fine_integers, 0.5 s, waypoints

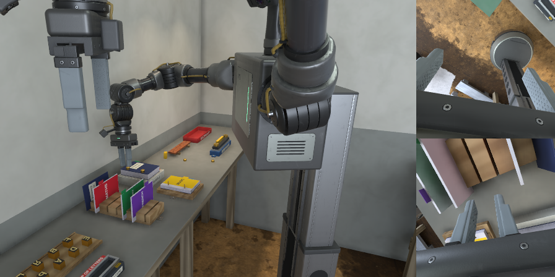R 538 -326 171, -6 23 -97, 79 -58 -18, 25. L 426 444 573, 0 0 -100, 0 -100 0, 110. Base. Camera 307 857 668, -8 -95 -31, -100 8 2
53766,-32646,17125,-26018,-13006,-720,2525,42647,44383,57307,-31406,-8,-3,11000,0,0,0

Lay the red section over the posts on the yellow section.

61297,-28249,15118,-26536,-16759,-5,2525,42623,44390,57333,-31412,-10,2,11000,1,-1,-2
